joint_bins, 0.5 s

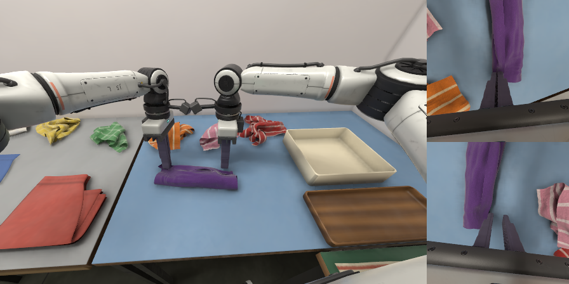R joints 98 33 -98 92 103 -88 -15, 467 -146 38, -10 3 -99, 95 -30 -11, 22. L joints 102 1 -115 53 -58 90 -61, 513 41 30, -22 7 -97, -93 29 23, 3. Torso joints 212. Base. Head -15 42. Camera 151 -22 428, 72 -19 -67, -26 -97 0

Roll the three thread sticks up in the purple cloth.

151 119 132 171 111 139 190 184 129 128 128 128 128 129 128 7 127 128 128 128 128 128
